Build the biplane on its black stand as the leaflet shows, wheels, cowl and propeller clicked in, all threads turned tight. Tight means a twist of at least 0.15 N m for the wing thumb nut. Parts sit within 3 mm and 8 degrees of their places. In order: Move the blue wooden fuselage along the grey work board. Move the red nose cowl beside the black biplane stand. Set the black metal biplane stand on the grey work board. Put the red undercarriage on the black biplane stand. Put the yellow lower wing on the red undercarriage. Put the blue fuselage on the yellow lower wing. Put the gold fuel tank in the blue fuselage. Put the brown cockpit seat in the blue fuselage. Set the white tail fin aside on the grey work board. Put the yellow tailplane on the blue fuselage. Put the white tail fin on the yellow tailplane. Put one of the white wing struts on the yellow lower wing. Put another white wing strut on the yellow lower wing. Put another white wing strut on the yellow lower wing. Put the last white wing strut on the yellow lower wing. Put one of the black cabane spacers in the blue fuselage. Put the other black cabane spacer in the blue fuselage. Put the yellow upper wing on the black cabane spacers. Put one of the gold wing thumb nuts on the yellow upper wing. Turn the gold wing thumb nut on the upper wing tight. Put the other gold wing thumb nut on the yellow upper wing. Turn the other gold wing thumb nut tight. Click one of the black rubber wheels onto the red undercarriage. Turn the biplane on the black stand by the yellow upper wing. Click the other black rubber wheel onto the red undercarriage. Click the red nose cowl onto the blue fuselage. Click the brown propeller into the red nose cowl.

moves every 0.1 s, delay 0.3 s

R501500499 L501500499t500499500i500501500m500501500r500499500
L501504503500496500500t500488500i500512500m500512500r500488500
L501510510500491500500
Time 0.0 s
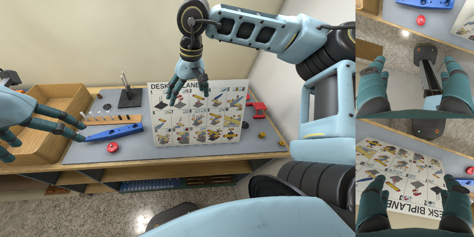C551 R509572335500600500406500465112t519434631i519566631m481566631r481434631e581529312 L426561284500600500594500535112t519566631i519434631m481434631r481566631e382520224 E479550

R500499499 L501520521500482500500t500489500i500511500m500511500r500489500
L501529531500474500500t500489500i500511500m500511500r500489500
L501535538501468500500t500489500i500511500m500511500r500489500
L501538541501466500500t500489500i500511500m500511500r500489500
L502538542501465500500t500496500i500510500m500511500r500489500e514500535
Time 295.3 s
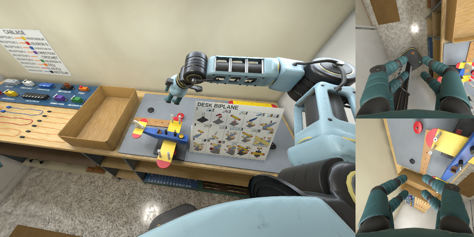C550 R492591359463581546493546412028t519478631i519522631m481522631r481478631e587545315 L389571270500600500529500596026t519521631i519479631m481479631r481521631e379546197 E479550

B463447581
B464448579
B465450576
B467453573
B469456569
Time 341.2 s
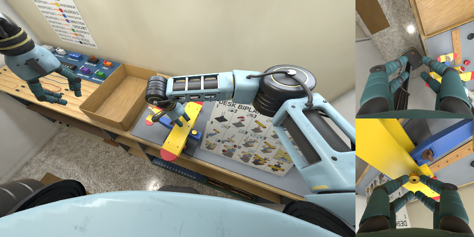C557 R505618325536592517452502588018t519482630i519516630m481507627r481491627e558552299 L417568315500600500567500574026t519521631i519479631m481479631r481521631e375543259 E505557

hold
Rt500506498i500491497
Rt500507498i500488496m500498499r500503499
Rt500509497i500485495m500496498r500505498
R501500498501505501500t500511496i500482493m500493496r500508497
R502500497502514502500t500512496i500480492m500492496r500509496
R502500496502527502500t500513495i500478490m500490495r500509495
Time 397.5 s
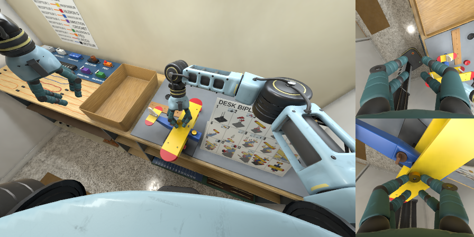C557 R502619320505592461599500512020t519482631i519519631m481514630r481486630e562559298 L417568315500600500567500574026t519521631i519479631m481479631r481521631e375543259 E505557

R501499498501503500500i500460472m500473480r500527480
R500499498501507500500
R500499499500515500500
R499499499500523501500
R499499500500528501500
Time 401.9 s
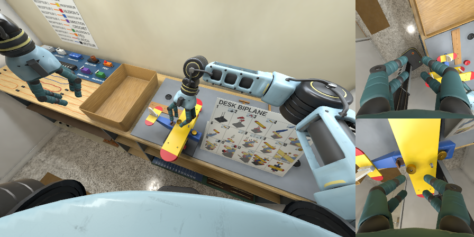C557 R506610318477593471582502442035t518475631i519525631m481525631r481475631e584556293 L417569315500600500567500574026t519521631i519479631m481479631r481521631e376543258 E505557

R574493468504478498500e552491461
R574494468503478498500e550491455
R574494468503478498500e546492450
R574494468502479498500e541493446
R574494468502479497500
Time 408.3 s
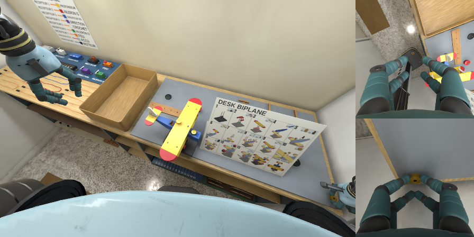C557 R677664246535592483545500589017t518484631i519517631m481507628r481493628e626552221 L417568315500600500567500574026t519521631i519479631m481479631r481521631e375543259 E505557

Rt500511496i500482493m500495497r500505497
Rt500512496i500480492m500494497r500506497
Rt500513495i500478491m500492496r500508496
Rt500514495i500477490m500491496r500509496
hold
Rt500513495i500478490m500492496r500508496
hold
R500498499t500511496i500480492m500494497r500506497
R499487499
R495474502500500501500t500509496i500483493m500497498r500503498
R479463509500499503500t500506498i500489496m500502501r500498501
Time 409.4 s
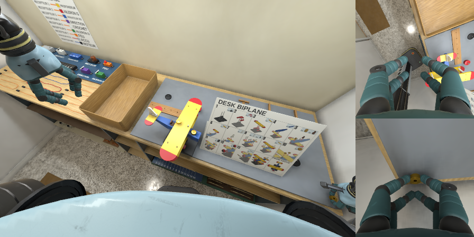C557 R677664246535592483545500589016t518485631i519517631m481506627r481494627e626552221 L417568315500600500567500574026t519521631i519479631m481479631r481521631e375543259 E505557

R462457517500499505500t500507497i500487495m500500501r500499500
R448456524499498506500t500510496i500483493m500496498r500504498
R442458527499498506500t500513495i500479491m500492496r500508496
R440461528499498507500t500514494i500476489m500490494r500511494
R440463528499498507500t500515494i500475488m500489494r500512494
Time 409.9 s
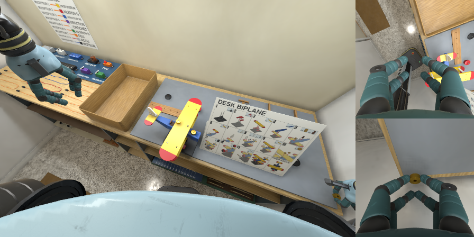C557 R669651250531593483544501590017t518484631i519517631m481507628r481493628e624546210 L417568315500600500567500574026t519521631i519479631m481479631r481521631e374543260 E505557

R439463528499498508500e499500497
R439463529499498508500t500516494i500474488m500488494r500512494e501502502
R439462529500497508500e502505506
R439463528499497508500e504506512
R438463528499497508500
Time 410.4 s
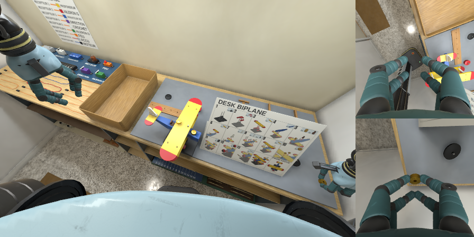C557 R643634263523596483541507591015t518485630i519517631m481506627r481495627e622544206 L417569316500600500567500574026t519521631i519479631m481479631r481521631e375543259 E505557

R438463528499498508500t500514494i500476489m500490495r500510495
R439463528499498507500t500513495i500477490m500491496r500509496
R439463528500498508500i500478490m500492496r500508496
R439463528500498508500
R438464528500497508500t500512495
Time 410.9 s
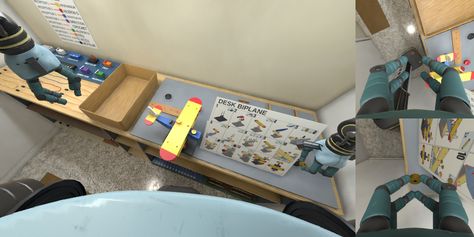C557 R616617276513598483536511592015t518485631i519517631m481506627r481494627e625546214 L417567315500600500567500574026t519521631i519479631m481479631r481521631e375543260 E505557

R437466528501495507500i500479491m500493496r500507496e502504556
R435471529502491506500e498502560
R432481528505485503500e493501564
R430493527508478500500e487502567
R430502526510473498500t500513495i500478490m500492496r500508496e479502569
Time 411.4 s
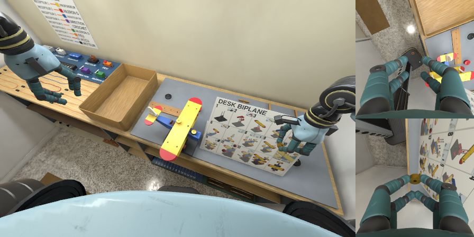C557 R589602289504599484530514594016t518485631i519517631m481506627r481494627e627549235 L417568315500600500567500574026t519521631i519479631m481479631r481521631e375543259 E505557

R430507525511470496500e471504570 Le500502502
R431509524511469494500
R431510523511469492500
R431511523510469491500
R431511524509469490500
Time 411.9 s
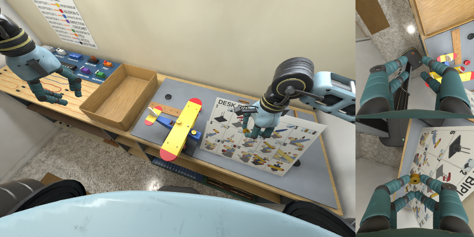C557 R560600302511599498495502600015t518485631i519517631m481506627r481494627e617550266 L417568315500600500567500574026t519521631i519479631m481479631r481521631e375543259 E505557

R431511524508469488500
R432512523508469488500e428490544
R439515520507473488500e431487533
R451518516506478490500e442490522
R469521509504486493500
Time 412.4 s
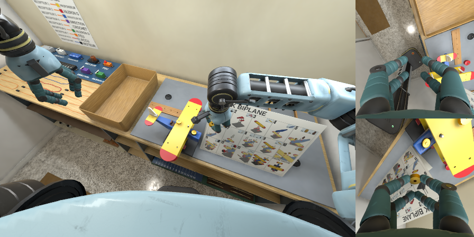C557 R534605313522596517454495589015t518485631i519517631m481506627r481494627e597552287 L417568315500600500567500574026t519521631i519479631m481479631r481521631e375543259 E505557

R486521504502492497500
R496515500
hold
Rt500511496i500481492m500494498r500506498
Rt500507498i500487495m500500501r500500501
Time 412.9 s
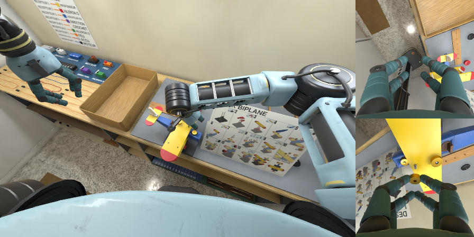C557 R515613320529591530430498571015t518485631i519517631m481506627r481494627e575550297 L418569315500600500567500574026t519521631i519479631m481479631r481521631e376543259 E505557

Rt500505498i500489496m500502501r500498501
hold
Rt500506498i500490496m500502500r500498500
R503500499m500501500r500499500
R504500499t500508498i500488496m500499500r500501500
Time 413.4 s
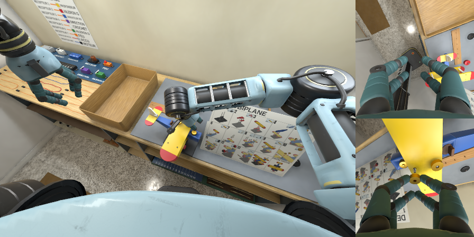C557 R515615320528591531429498571017t518484631i519517631m481508628r481493628e574550297 L417569315500600500567500574026t519521631i519479631m481479631r481521631e375543259 E505557

Rm500498499r500502499
Rt500508497i500487495
hold
Rt500507498i500488496
hold
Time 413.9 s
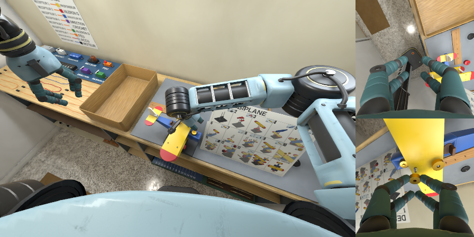C557 R515615320528591531429498571017t518484631i519517631m481508628r481492628e575550297 L417569315500600500567500574026t519521631i519479631m481479631r481521631e375543259 E505557

R500500498
R498502498500500499500
R497503498m500501500r500499500
R498502498
Ri500489496
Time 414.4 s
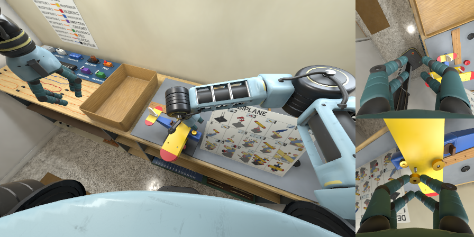C557 R515615320528591531429498571017t518484631i519517631m481507627r481493628e575550297 L417569315500600500567500574026t519521631i519479631m481479631r481521631e375543259 E505557

hold
hold
R501500499499500500500m500499500r500501500
R501501499
R501503499499500499500
R501504499
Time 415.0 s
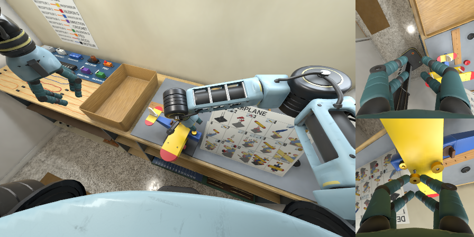C557 R514616320529591530429499571017t518484631i519517631m481508627r481492628e573551297 L417568315500600500567500574026t519521631i519479631m481479631r481521631e375543259 E505557

R501504499
R501504498
R501505498m500501500r500499500
R501505498
R501504499
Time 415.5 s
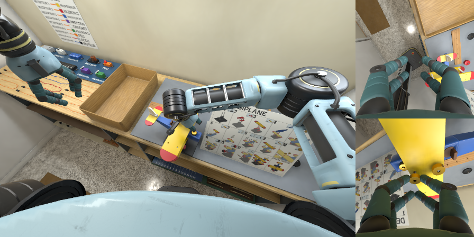C557 R514617320530591530429500571017t518484631i519517631m481508628r481492628e573552297 L417569315500600500567500574026t519521631i519479631m481479631r481521631e375543259 E505557

hold
Ri500488496m500499500r500501500
Ri500489496
hold
Rm500500501
R501500499499505501500t500506498i500490497m500501501r500499501
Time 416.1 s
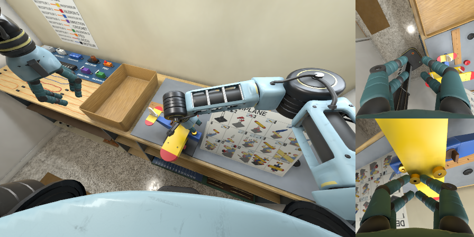C557 R514619320530591530429500571016t518485631i519517631m481508628r481492628e573552297 L417569315500600500567500574026t519521631i519479631m481479631r481521631e375543259 E505557

R502500498498514502500t500505498
R502500498498527503500m500501500
R502500497499540502500i500491497r500499500e486505502
R502500497500551501500m500501500r500499500
R501499496500560500500
R501499495500566500500t500507498i500488496m500498499r500503499
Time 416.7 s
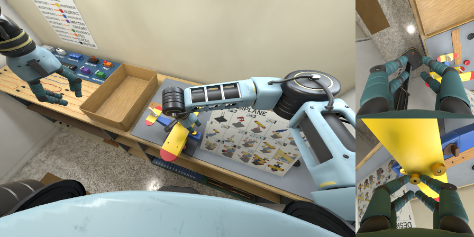C557 R515619319534592519452500588017t518484631i519517631m481509628r481491629e570554298 L417568315500600500567500574026t519521631i519479631m481479631r481521631e375543259 E505557

R500500495500569500500t500510496i500484494m500494497r500506497
R500500496500569500500t500512495i500482493m500492496r500508496
R499500496500569500500i500481492m500492496r500508496
R499499497500570499500t501513495i500479491m500492496r500508496
R498500497500570499500m500491496r500509496
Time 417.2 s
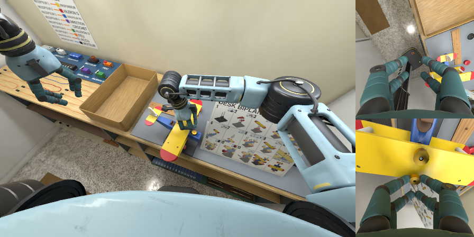C557 R515619317534592481546501589015t518485631i519516631m481507627r481494627e566559297 L417568315500600500567500574026t519521631i519479631m481479631r481521631e375543259 E505557

R498500498500570500500
R498499499500570500500t500513495
R498499499500570500500m500492496r500508496
R498500500500570500500
R499500501500569500500
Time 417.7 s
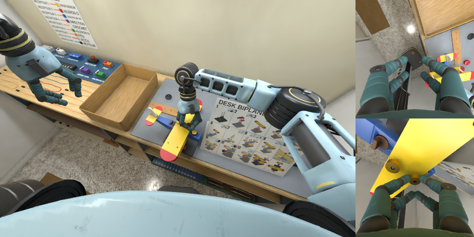C557 R513619316504592461599501513014t519485631i519516631m481506627r481494627e573563296 L417568315500600500567500574026t519521631i519479631m481479631r481521631e375543259 E505557

R499500502499570500500t500512496i500481492m500493497r500507497
R500499502499570500500t500511496
R500499502499570500500m500494497r500506497
R501500502500570500500i500482492
R502500502500569501500t500510496i500483493m500495498r500505498
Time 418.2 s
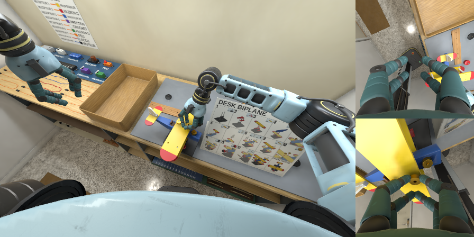C557 R510619317467592481550500413014t519485631i519516631m481506627r481494627e593568287 L417568315500600500567500574026t519521631i519479631m481479631r481521631e375543259 E505557

R502500502500569501500
R502499502500570501500i500484493m500496498r500504498
R503499502500570501500t500509496
R504500501500570500500
R503499501500564500500
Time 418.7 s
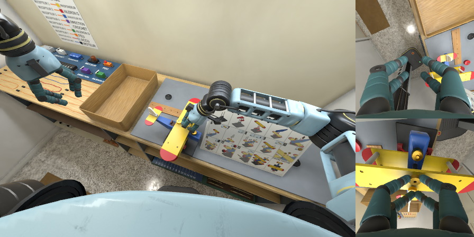C557 R511619320467592520449500414014t518486631i519516631m481506627r481494627e600569281 L417568315500600500567500574026t519521631i519479631m481479631r481521631e375543259 E505557

R503499500500553500500t500510496i500481492m500494497r500506497
R503499500501537501500t500511496i500479491m500492496r500508496
R502499499501520501500t500513495i500478490m500491495r500509495
Rr500510495
Rr500509495
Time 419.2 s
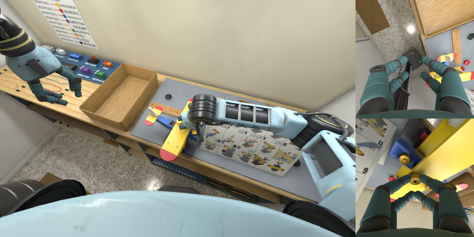C557 R512619321494592538401500485014t518486630i519516631m481506627r481494627e591575285 L417568315500600500567500574026t519521631i519479631m481479631r481521631e375543259 E505557

Rt500512495
hold
Rt500506498i500489496m500496498r500504498
Rt500501500i500501500m500499500r500500501
R501499500500493500500t500498500i500502500m500502500r500498500
R500499500500482500500t500496500i500504500m500504500r500496500
R499499499500466500500t500494500i500505500m500508501r500492501
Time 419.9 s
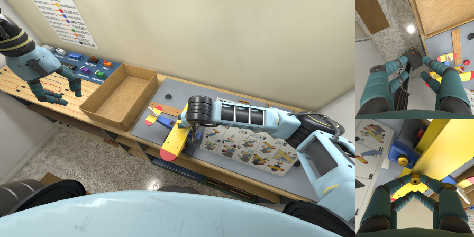C557 R512619321496592539400499491014t519486630i519516631m481506627r481494627e590576285 L417568315500600500567500574026t519521631i519479631m481479631r481521631e375543259 E505557

R498499499500449500500t500494500i500505499m500510502r500489502e525484491
R497498498500437500500t500497500i500502500m500510503r500490503
R497497497500431501500m500508502r500492502
R497498496500429501500m500505502
R497498495500428501500i500499500m500503501r500497501
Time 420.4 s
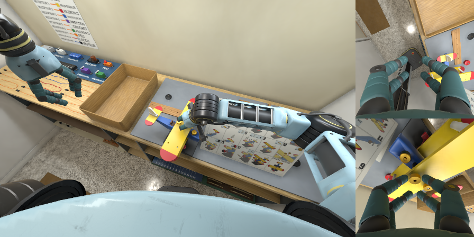C557 R511619321480592533414500448028t519478631i519523631m481515628r481485629e597571283 L417568315500600500567500574026t519521631i519479631m481479631r481521631e375543259 E505557

R498499494500428501500m500502501
R499499493500428501500
R501499493500428502500
R502499493500428502500
R504499494501428501500
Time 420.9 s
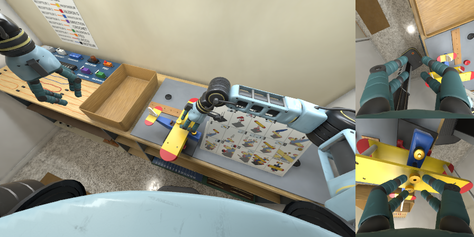C557 R509619318462592497505499400028t519478631i519522631m481521631r481478631e597568284 L417568315500600500567500574026t519521631i519479631m481479631r481521631e375543259 E505557

R505500495501428501500
R506500496501428500500
R506500497500428500500
R507500498500428500500e462483514
R507499499500429500500e468473512
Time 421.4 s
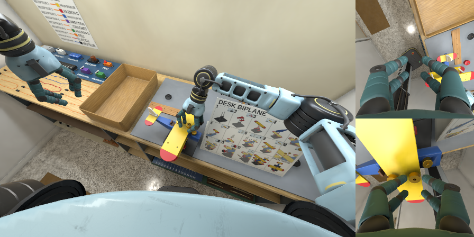C557 R511619315484592464591500459028t519478631i519522631m481522631r481478631e582566293 L417568315500600500567500574026t519521631i519479631m481479631r481521631e375543259 E505557

R507499501501429500500e472469510
R506499502501429500500e477474507
R505500503500429500500
R504500504500429500500
R503500505500428500500
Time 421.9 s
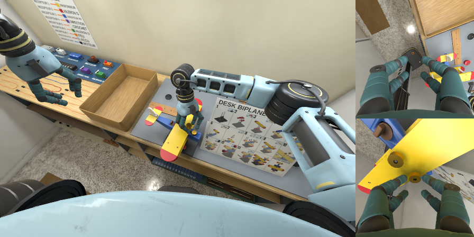C557 R515619315524592469579500562028t519478631i519522631m481522631r481478631e568556298 L417568315500600500567500574026t519521631i519479631m481479631r481521631e375543259 E505557

R501500505500428501500
R500500504500429500500
R499500504500429500500
R498501503500429500500
R497502503500429500500
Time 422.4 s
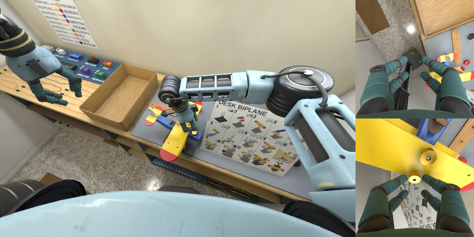C557 R516619319538592507481500598028t519478631i519522631m481522631r481478631e569549298 L418568315500600500567500574026t519521631i519479631m481479631r481521631e375543259 E505557

R497502501500435500500
R497501500500447500500
R498501499500464500500
R499500499500481500500
hold
